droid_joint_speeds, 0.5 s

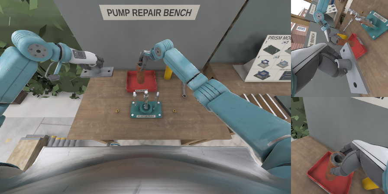R joints 59 4 -46 63 40 -59 37, 619 30 219, -8 42 -91, 99 17 0, 49, tips 16 14 124, 21 79 125, 4 78 125. L joints 42 55 -28 116 68 -69 -40, 505 261 310, 47 17 -87, -34 94 0, 33, tips 16 -23 124, 20 -72 125, 4 -71 125. Torso joints 389. Base. Head 0 58. Camera 113 0 651, 53 0 -85, 0 -100 0

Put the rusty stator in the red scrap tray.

[-0.10, -0.04, -0.02, -0.17, -0.02, 0.20, -0.09, 0.64, -0.003, -0.001, 0.000, 0.000, 0.000, 0.000, 0.000, 0.000, 0.000, 0.00, 0.00, 0.00, 0.00, 0.00, 0.00, 0.00, 0.81, 0.000, 0.000, 0.000, 0.000, 0.000, 0.000, 0.000, 0.000, 0.000, 0.000, 0.000, 0.000, 0.000, 0.00, 0.00]
